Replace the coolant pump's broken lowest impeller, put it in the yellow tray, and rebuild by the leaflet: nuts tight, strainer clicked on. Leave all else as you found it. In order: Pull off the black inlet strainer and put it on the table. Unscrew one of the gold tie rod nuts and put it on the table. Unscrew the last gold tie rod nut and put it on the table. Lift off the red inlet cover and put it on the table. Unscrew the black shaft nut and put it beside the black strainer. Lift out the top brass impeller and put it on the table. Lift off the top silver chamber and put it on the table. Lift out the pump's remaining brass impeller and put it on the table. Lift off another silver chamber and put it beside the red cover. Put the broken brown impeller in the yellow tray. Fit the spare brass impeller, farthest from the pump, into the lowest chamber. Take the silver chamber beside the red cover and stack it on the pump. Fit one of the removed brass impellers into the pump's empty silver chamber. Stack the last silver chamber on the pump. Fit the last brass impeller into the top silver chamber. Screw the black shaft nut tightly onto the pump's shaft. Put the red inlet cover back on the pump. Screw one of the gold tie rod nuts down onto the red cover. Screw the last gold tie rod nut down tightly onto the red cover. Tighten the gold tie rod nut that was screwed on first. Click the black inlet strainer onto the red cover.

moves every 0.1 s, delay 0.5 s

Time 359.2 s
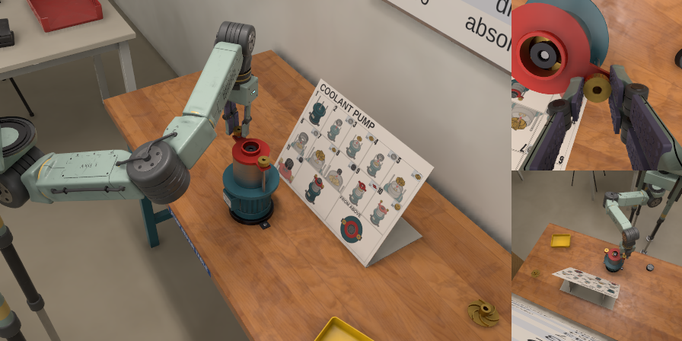C542 R490703513500600500415500552026e456668434

R521478479500527500500
R530486469500539500500
R533495465500545499500
R535503463500547499500
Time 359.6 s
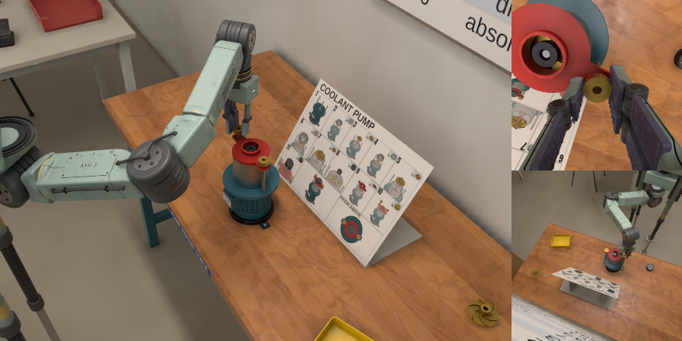C542 R490701513500600500415500552026e456667434

R535509463500547500500
R533515465500545500500
R533521466499544499500
R530527469499540499500
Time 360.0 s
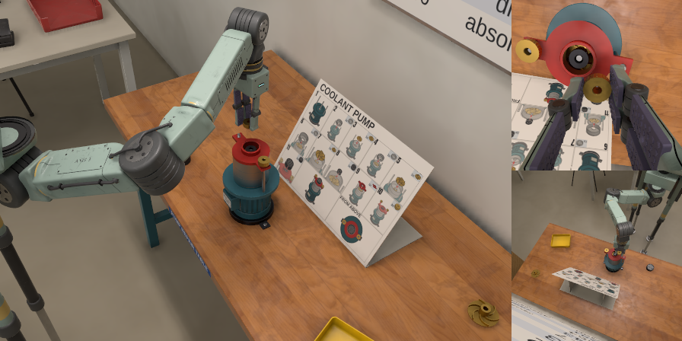C542 R498692505499600500440500580026e453662433

R528532470500538499500
R524537474500534499500
R521541478500529500500
R518545482500524500500
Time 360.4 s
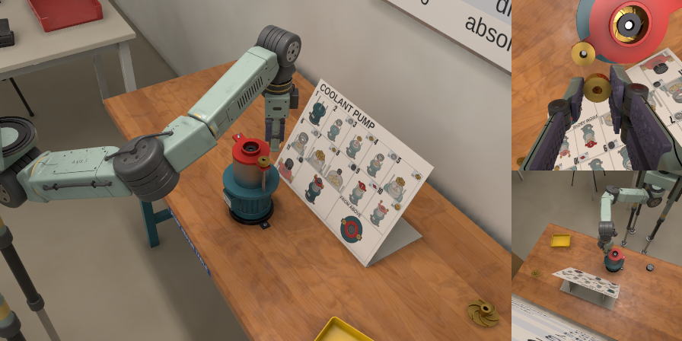C542 R514696489499600501508499600026e452662429

R515548485500519499500
R511549489500514499500
R508550492500511500500
R505547495500507500500
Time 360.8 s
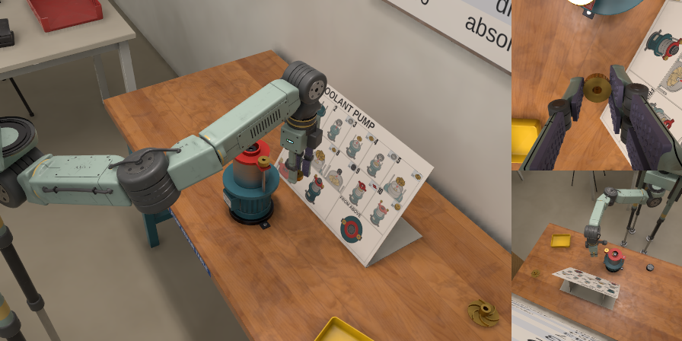C542 R526709476500600500561500579026e453668426

R503546497500504499500
R501538499500502499500
R500530500
R500522500
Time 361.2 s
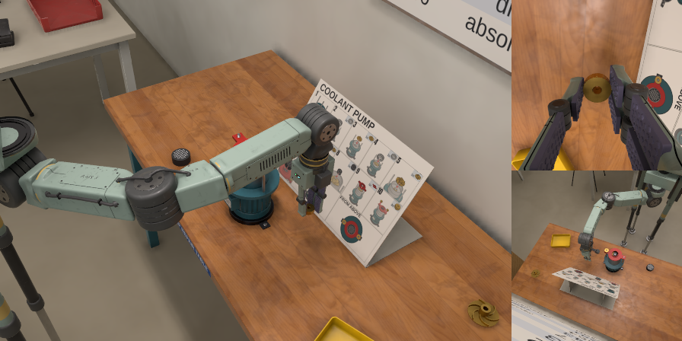C542 R533730469500600500583500556026e455678424

R500516500
R500509500
hold
hold
